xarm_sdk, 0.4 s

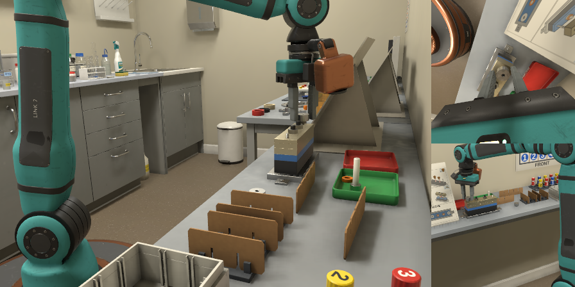R 477 432 102, 0 0 -100, 44 90 0, 33. Camera 952 -252 244, -73 64 -24, 67 74 -4
arm.set_servo_cartesian([477.4, 431.7, 102.5, 179.8, -0.2, 153.6])
arm.set_gripper_position(255)

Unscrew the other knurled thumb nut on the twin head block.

arm.set_servo_cartesian([476.7, 432.4, 102.4, 179.8, -0.2, 93.5])
